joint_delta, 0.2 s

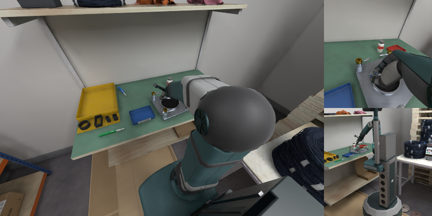R joints 17 -6 131 9 44, 522 -107 119, 39 32 -87, 63 -78 -1, 9, tips 15 30 124, 16 63 125, 7 45 63. Torso joints 485. Base. Head -26 46. Camera 13 138 593, 63 -30 -72, -43 -90 0

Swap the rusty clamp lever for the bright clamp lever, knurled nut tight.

R570491497508499491t502516495i502483494m500500500
